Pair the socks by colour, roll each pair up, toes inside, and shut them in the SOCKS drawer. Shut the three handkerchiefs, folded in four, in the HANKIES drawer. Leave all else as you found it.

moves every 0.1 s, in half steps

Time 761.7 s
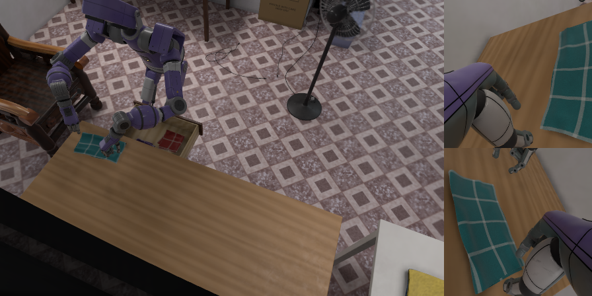C559 R319823475487599494545500411024t515520625i515574625m506543574r490540566e287793566 L371824438506599488590500544024t515480624i515426625m506456574r490460566e448798492

R535504501499474498500 L467504509500522500500
R537506500500472500500 L465504510501524502500
R539506499500470500500 L465506510499526503500
R537508500499470498500 L465508510498526501500
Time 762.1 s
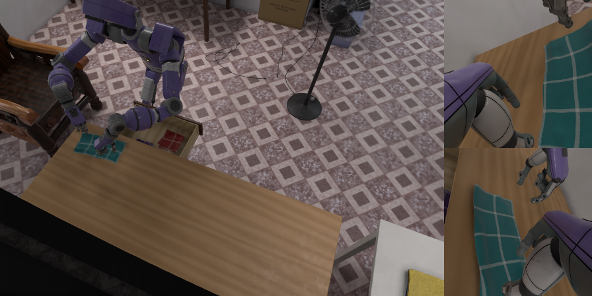C559 R327825475489599491563500422027t515518625i515576625m506543574r490540566e289794563 L363825440503599487596501526027t515482624i515424625m506456574r490460566e443798492

R536508498499470498500 L467510509500526500500
R533510497499470498500 L467510509501526502500
R531512496500472500500 L472512510501526502500
R531514496500472500500 L470512511500526500500
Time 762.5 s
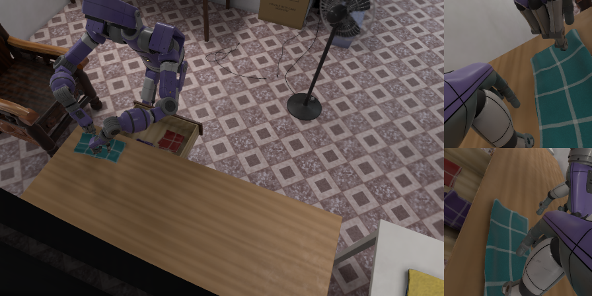C559 R335827474492599488579499438027t515518625i515576625m506543574r490540566e291795559 L356827442500599486600501506027t515482624i515424625m506456574r490460566e437797491

R531514496499470498500 L472514510500526500500
R528516495499472498500 L472514510501526502500
R526516494500472500500 L474516511499524503500
R527518491500470500500 L474518511498524501500
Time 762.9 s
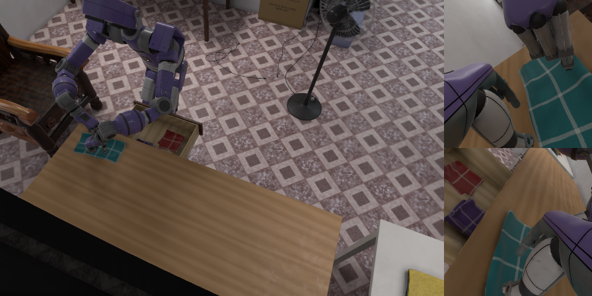C559 R341830473496599487590498457027t515518625i515576625m506543574r490540566e295796554 L350830445496599487599502487027t515482624i515424625m506456574r490460566e431796491

R526520489500474500500 L474520511500524500500
R522522491500478500500 L476522510500520500500
R520528491500488500500 L480528510500512500500
R518534492500496500500 L482532510
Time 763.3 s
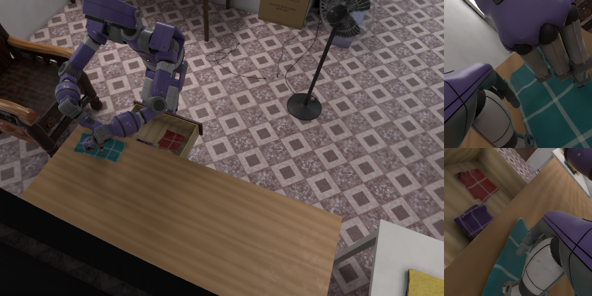C559 R346835471498599486596498472027t515518625i515576625m506543574r490540566e300797550 L344835447494599487596502472027t515482624i515424625m506456574r490460566e424795491

R513530495 L487530505
R509524496 L491524504
R506512498 L496512502
R502504499 L498504501
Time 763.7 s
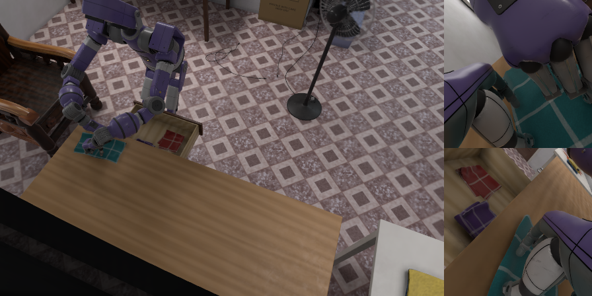C559 R348841470498599486596498473027t515518625i515576625m506543574r490540566e303799549 L342841448494599487596502472027t515482624i515424625m506456574r490460566e422796493

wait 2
L500502500
R500502500
R500504500 L500504500
R500504500 L500504500
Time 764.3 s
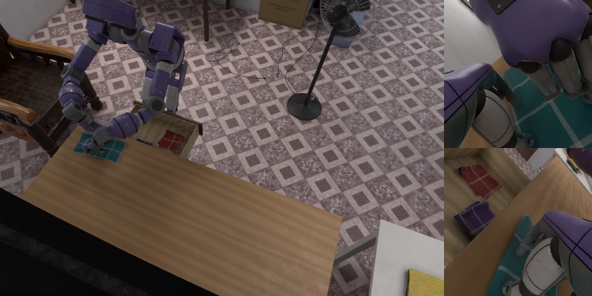C559 R348841470498599486596498473027t515518625i515576625m506543574r490540566e303800549 L342841448494599487596502472027t515482624i515424625m506456574r490460566e422797493

L500506500
R500502500 L500506500
R500504500
hold
R500504500 Lt500499500
L500506500
R499506498t501500500
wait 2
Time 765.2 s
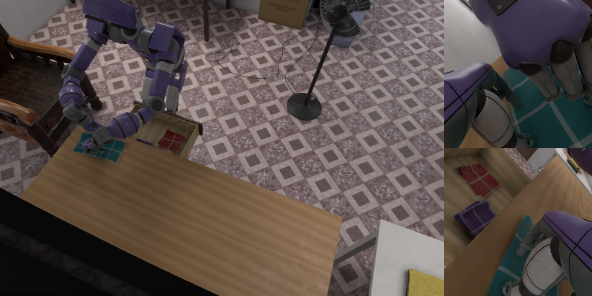C559 R348841470498599486596498473027t515517624i515576625m506543574r490540566e303800549 L342841448494599487596502472027t515483624i515424625m506456574r490460566e422797493

R500504500
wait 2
Rt500505500i500496500 Lt501495500i500505500
Lt500495500
R498506501t500505500i500496500 Li499505500
Rt501505500i500496500 Lt501496500i500505500
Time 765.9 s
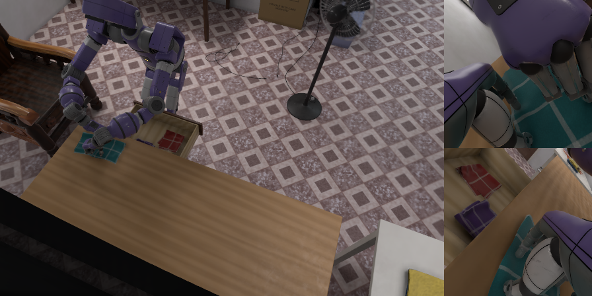C559 R348841470498599486596498473022t514520624i515572625m506543574r490540566e303800549 L342841448494599487596502472022t514480624i515428626m506457574r490460566e422797493

Rt501505500i500496500 Lt501496500i500505500
Rt501505500i500496500 Lt501496500i500506500
Rt501506500i500496500 Lt501495500i500506500
R502504499t501506500i500496500 Lt501495500i500506500
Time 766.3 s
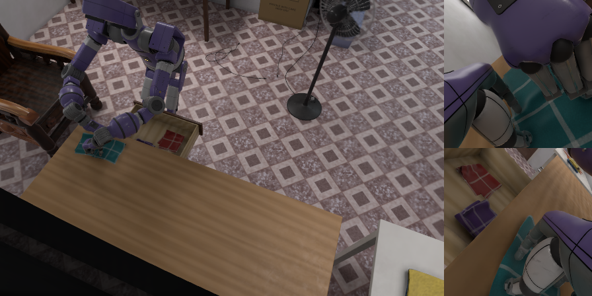C559 R348841470498599486596498473017t514523625i515567625m506543574r490540566e303800549 L342841448494599487596502472017t514478624i515435626m506457574r490460566e422797493

Rt501506500i500496500 Lt501495500i501506500
Rt501506500i500495500 Lt501495500i501507500
Rt501506500i500495500 Lt501494500i501507500
Rt501506499i500495500 Lt501494500i501507500
